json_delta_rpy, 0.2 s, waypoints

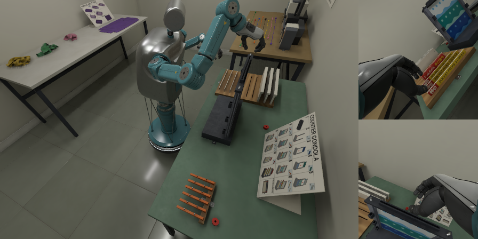R 562 -204 1245, 15 39 -91, 97 -23 5, 30, tips 15 24 124, 24 69 126, 6 70 125. L 393 396 881, 43 -25 -87, -75 43 -50, 30, tips 15 -25 125, 23 -70 125, 6 -70 125. Base. Camera 441 -1015 1600, -20 64 -74, 97 25 -5

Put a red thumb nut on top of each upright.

{"right": {"position": {"x": 0.0, "y": -0.1, "z": -0.2}, "thumb": {"thumb_x": 0.2, "thumb_y": -0.5, "thumb_z": 0.0}, "index": {"index_x": 0.5, "index_y": -0.1, "index_z": -0.1}, "middle": {"middle_x": 0.0, "middle_y": -0.2, "middle_z": -0.1}}, "left": {"position": {"x": -0.3, "y": 0.2, "z": 0.0}, "grip": 0.32, "thumb": {"thumb_x": -0.1, "thumb_y": 0.8, "thumb_z": -0.1}, "index": {"index_x": 0.0, "index_y": -0.2, "index_z": 0.0}, "middle": {"middle_x": 0.0, "middle_y": -0.2, "middle_z": 0.1}}, "base": {"forward": 1.1, "left": 3.3, "turn_left": -0.9}}
